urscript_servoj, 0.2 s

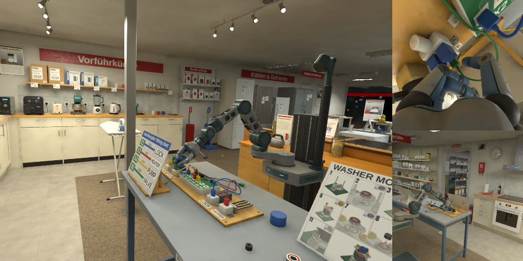R joints 42 -35 31 102 -7 -1 -6, 778 -148 84, 75 2 -66, 66 2 76, 0, tips 0 21 129, 26 0 157, 0 -19 96, -27 0 157. Torso joints 554. Base. Camera 1295 1003 467, -47 -87 -15, -88 47 5
servoj([0.7366, -0.6071, 0.5380, 1.7751, -0.1202, -0.0214, -0.1095])
rq_move(255)
set_thumb([0.000, 0.021, 0.129])
set_index([0.026, 0.000, 0.157])
set_middle([0.000, -0.019, 0.096])
set_ring([-0.027, 0.000, 0.157])
set_torso([0.554])
set_base([0.000, 0.000, 0.0000])

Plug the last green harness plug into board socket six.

servoj([0.7590, -0.6295, 0.4767, 1.8506, -0.1201, -0.0353, -0.1111])
set_thumb([0.000, 0.028, 0.121])
set_middle([0.000, -0.023, 0.098])
set_base([0.000, 0.000, -0.0006])
